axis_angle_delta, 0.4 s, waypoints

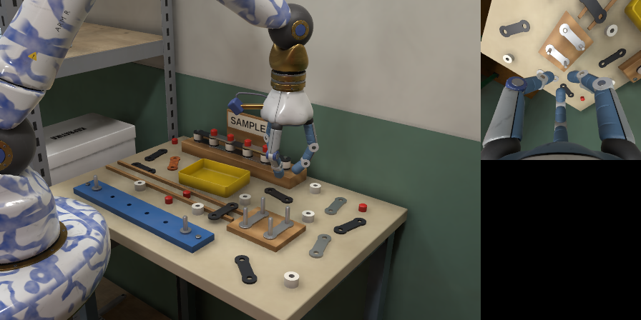R 468 -231 143, -1 0 -100, 99 17 -1, 26, tips 0 -21 146, 18 10 147, -18 10 147. Base. Camera -257 -718 536, 71 58 -40, 63 -77 0

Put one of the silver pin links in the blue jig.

position: 1.9 -0.1 -1.9; rotation: 0.01 -0.10 -0.99 10.0; gripper: 2.6; thumb: 0.0 0.0 0.1; index: 0.0 0.0 0.0; middle: 0.0 0.0 0.0
base: 0.0 0.0 0.0
